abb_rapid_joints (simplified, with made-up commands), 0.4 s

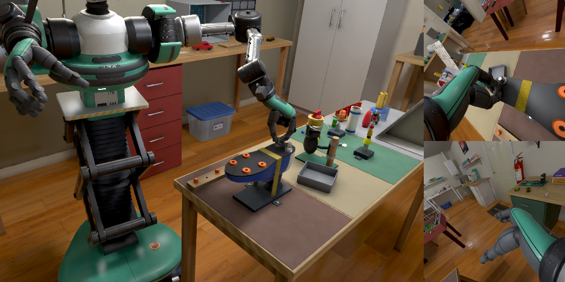R joints 62 64 -35 133 -140 78 -60, 527 -187 409, 63 56 -54, 70 -71 6, 96, tips 15 -12 123, 21 106 124, 4 106 125, -13 107 122, -28 104 102. L joints 121 71 -125 112 57 -83 102, 491 393 170, -1 -1 -100, -54 -84 1, 5, tips 16 -36 124, 24 -55 124, 6 -57 125, -9 -40 60, -21 -40 54. Torso joints 265. Base. Camera 1135 -254 614, -75 47 -46, 51 86 5
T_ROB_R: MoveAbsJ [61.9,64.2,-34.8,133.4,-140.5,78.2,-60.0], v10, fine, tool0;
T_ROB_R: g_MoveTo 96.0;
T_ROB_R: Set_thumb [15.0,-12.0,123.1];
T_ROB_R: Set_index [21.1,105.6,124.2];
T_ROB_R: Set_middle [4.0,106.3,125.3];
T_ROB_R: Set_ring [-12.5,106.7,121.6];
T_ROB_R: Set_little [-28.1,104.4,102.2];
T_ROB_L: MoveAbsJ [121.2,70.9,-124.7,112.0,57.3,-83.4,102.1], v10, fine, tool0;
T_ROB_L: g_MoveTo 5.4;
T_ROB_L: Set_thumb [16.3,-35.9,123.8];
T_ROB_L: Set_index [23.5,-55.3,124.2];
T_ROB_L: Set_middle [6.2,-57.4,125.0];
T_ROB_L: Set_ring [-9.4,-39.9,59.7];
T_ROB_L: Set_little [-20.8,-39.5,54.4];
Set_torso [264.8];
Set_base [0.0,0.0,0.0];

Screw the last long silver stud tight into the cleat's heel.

T_ROB_L: MoveAbsJ [121.3,87.6,-121.8,113.8,64.8,-54.7,42.3], v200, fine, tool0;
T_ROB_L: g_MoveTo 0.0;
T_ROB_L: Set_thumb [16.0,-51.8,118.0];
T_ROB_L: Set_index [22.4,-50.0,122.4];
T_ROB_L: Set_middle [5.8,-49.5,121.1];
T_ROB_L: Set_ring [-9.9,-41.3,57.0];
T_ROB_L: Set_little [-21.0,-40.7,51.4];
Set_base [0.0,0.1,0.0];
